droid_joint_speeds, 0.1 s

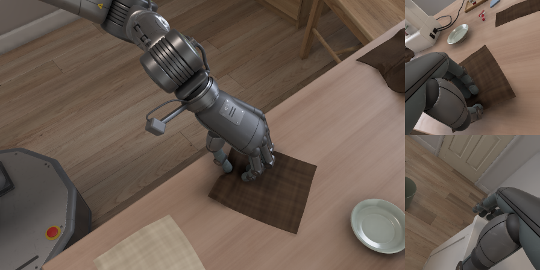R joints 37 54 98 -130 94 -163, 687 -495 945, 0 0 -100, 100 0 0, 114, tips 18 -13 147, 25 124 148, 5 125 149, -15 125 145, -33 123 122. L joints 12 48 110 26 -88 44, 593 541 757, 1 0 -100, -87 -49 -1, 22, tips 19 -39 146, 25 -78 148, 5 -80 148, -15 -78 145, -33 -80 130. Torso joints 614. Camera 871 282 1370, -50 34 -80, 62 79 -5

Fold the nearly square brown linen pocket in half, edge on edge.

[0.00, 0.00, 0.00, 0.00, 0.00, 0.00, 0.00, 0.000, 0.000, 0.000, 0.000, 0.000, 0.000, 0.000, 0.000, 0.000, 0.000, 0.000, 0.000, 0.000, 0.000, 0.000, 0.03, -0.02, -0.05, -0.01, 0.01, -0.03, 0.87, 0.000, 0.000, 0.000, 0.000, 0.000, 0.000, 0.000, 0.015, 0.000, 0.000, 0.010, 0.000, 0.000, 0.000, 0.000, 0.000]
